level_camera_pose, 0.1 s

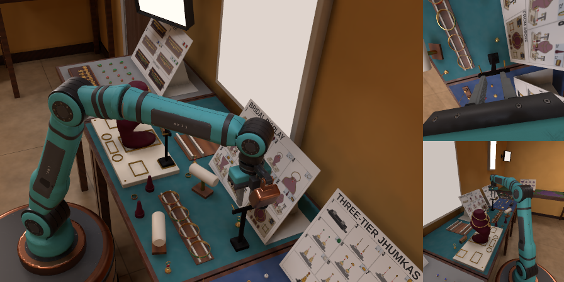R 155 926 954, 0 100 1, 91 0 41, 30. Camera 1125, 4 60 80, 100 -6 0
R539732488500600501591500541030

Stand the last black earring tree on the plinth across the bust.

R539732488500600500591500541030
